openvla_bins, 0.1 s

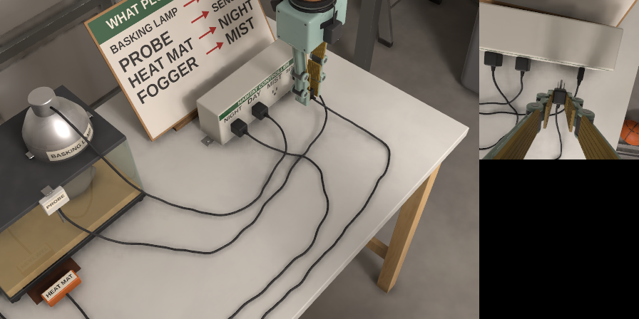R 149 -152 1203, 7 60 79, 67 -61 41, 26. Camera 943, -6 -61 -79

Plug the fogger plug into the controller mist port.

121 130 135 129 128 128 19
